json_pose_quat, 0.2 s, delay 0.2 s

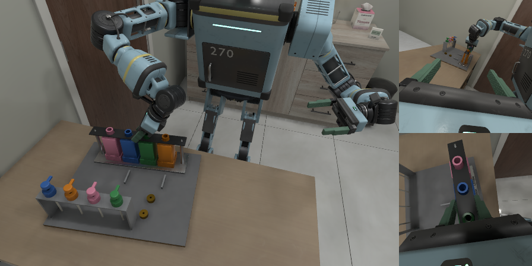R 487 -242 944, 10 -59 -80, -99 -17 0, 41. L 331 323 1052, 38 -92 -7, -92 -39 8, 110. Base. Camera 1041 139 1560, -70 -20 -69, -30 95 3
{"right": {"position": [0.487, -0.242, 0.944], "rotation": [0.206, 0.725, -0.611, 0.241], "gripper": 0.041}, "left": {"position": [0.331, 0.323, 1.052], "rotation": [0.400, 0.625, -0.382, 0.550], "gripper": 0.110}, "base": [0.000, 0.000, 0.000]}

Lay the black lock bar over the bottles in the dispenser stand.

{"right": {"position": [0.487, -0.242, 0.940], "gripper": 0.029}, "left": {"position": [0.331, 0.324, 1.052]}}
